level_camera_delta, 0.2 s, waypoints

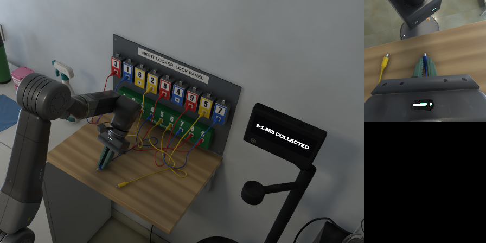R -168 983 879, -34 84 -42, -78 0 62, 11. Base. Camera 1858, 8 65 76, 99 -12 0

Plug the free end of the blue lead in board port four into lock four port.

R525422511501534481489 B500500500
